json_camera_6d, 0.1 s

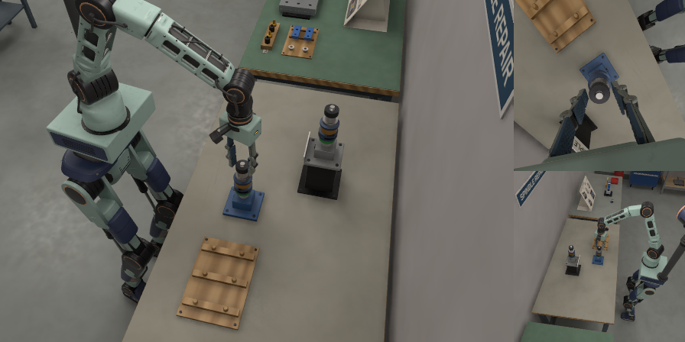R -42 -20 1316, 0 64 77, -84 -41 34, 51. Base. Camera 2061, 0 -64 -77
{"arm": {"position": [-0.042, -0.020, 1.316], "rotation": [-0.535, 0.648, -0.542, -0.845, -0.410, 0.344], "gripper": 0.051}, "base": [0.000, 0.000, 0.000]}

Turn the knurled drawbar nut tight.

{"arm": {"position": [-0.042, -0.020, 1.316], "rotation": [-0.086, 0.762, -0.642, -0.996, -0.063, 0.059], "gripper": 0.051}, "base": [0.000, 0.000, 0.000]}
